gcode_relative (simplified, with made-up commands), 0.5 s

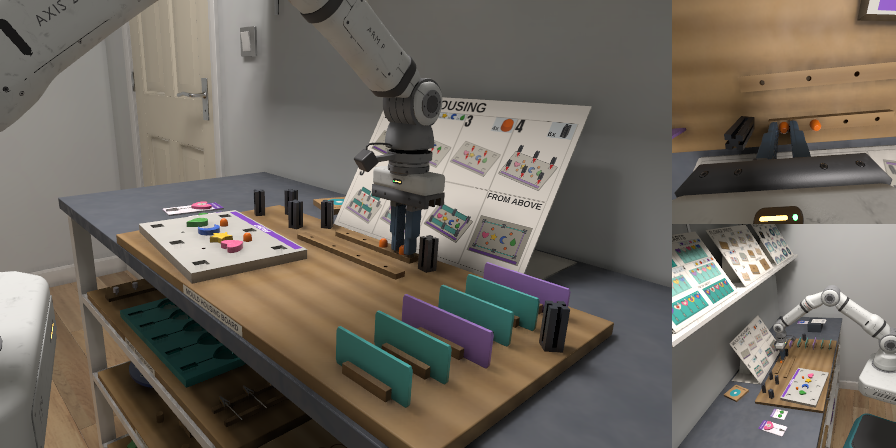R 674 150 43, 0 0 -100, -27 96 0, 16. Camera 241 -497 305, 41 86 -29, 90 -43 2

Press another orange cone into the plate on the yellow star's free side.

G91 G1 X-1.6 Y0.9 Z13.6 A0.0 B0.0 C0.0 S0.3
